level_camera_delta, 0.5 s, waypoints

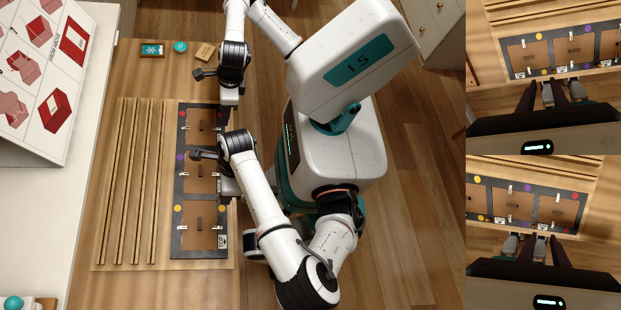R 62 863 613, -1 100 0, -3 0 100, 36. L 69 864 359, 0 100 0, -3 0 100, 36. Base. Camera 1018, 9 87 48, 99 -10 0

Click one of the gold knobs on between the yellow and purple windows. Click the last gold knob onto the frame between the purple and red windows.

done
